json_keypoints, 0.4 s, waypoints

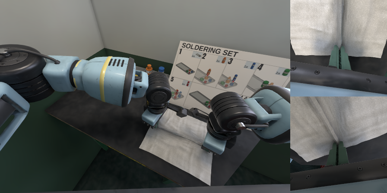R 325 -237 15, -12 -14 -98, 78 -63 0, 2. L 423 -50 14, -3 -3 -100, -80 60 0, 2. Base. Camera 215 -2 431, 66 -2 -75, -3 -100 0
{"right": {"points": [339.3, -220.0, 132.7, 316.6, -230.1, 14.8, 334.0, -244.0, 14.7]}, "left": {"points": [426.4, -45.8, 133.7, 413.9, -43.2, 13.9, 431.6, -56.7, 13.8]}, "base": [0.0, 0.0, 0.000]}

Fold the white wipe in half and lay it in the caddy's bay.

{"right": {"points": [340.6, -220.0, 153.7, 318.5, -230.8, 35.8, 334.1, -243.3, 35.7]}, "left": {"points": [427.5, -46.0, 153.7, 414.8, -43.1, 34.0, 430.9, -55.0, 33.7]}}
